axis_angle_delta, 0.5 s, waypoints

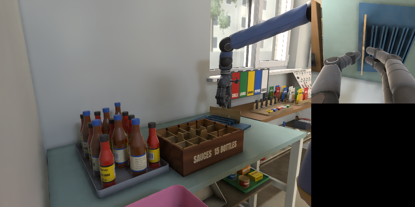R 827 -304 127, 0 0 -100, -27 96 0, 14, tips 0 -19 177, 15 17 178, -15 17 178. Base. Camera -34 571 387, 89 -41 -21, -43 -90 -4

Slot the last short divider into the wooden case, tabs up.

position: 0.1 0.0 -1.1; rotation: 0.42 -0.68 0.60 0.5; gripper: 0.0; thumb: 0.0 0.8 0.0; index: 0.0 -0.9 0.0; middle: 0.0 -0.7 0.0
